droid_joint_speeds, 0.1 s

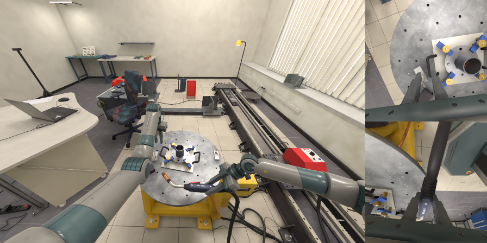R joints 51 55 -79 116 -93 50 -34, 459 -134 84, -6 63 -78, -99 6 12, 34. L joints 53 -6 -1 60 -4 -113 -7, 757 165 137, 0 0 -100, -20 -98 0, 28. Torso joints 709. Base. Head 0 35. Camera 144 -2 750, 81 0 -58, 0 -100 0

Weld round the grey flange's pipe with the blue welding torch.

[-0.05, 0.13, 0.15, -0.20, 0.80, 0.21, -0.14, 0.82, 0.00, 0.00, 0.00, 0.00, 0.00, 0.00, 0.00, 0.78, 0.000, 0.000, 0.000, 0.00, 0.00, 0.00]
